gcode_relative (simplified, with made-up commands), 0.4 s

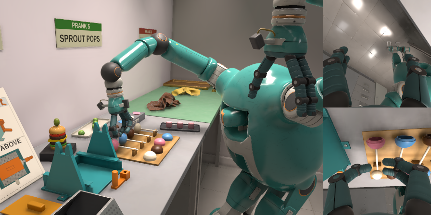R 564 -95 930, -14 11 -98, -63 -77 0, 22, tips 0 -20 129, 12 19 131, -12 19 131. L 345 398 1166, 0 0 -100, 0 -100 0, 126, tips 0 75 145, 12 -74 147, -12 -74 147. Base. Camera 758 812 1283, -35 -90 -26, -94 35 3

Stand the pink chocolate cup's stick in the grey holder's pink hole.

T1 G91 G1 X-1.6 Y3.2 Z-12.4 A0.0 B0.0 C0.0 S21.8
